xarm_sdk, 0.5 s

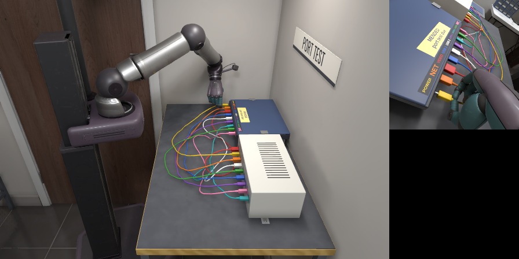R 556 197 48, 15 0 -99, -38 -92 -6, 0, tips 17 38 105, 19 52 107, 6 45 63, -10 43 56, -22 42 51. Base. Camera 104 -1018 710, 21 82 -52, 97 -26 -1
arm.set_servo_cartesian([555.6, 196.9, 48.3, -176.5, -7.7, -22.6])
arm.set_gripper_position(0)
arm.move_thumb(17.0, 38.4, 105.3)
arm.move_index(19.2, 51.6, 107.3)
arm.move_middle(6.4, 45.0, 62.9)
arm.move_ring(-10.5, 42.6, 56.1)
arm.move_little(-21.9, 41.9, 51.2)
base.move(0.0, 0.0, 0.0)

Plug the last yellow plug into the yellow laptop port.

arm.set_servo_cartesian([571.3, 193.0, 49.4, -176.5, -7.8, -22.6])
arm.move_thumb(21.7, 62.8, 88.3)
arm.move_index(24.3, 28.8, 88.3)
arm.move_middle(6.4, 44.3, 62.7)
arm.move_ring(-10.7, 42.8, 55.7)
arm.move_little(-21.3, 41.5, 51.6)
base.move(-0.2, 0.0, 0.0)
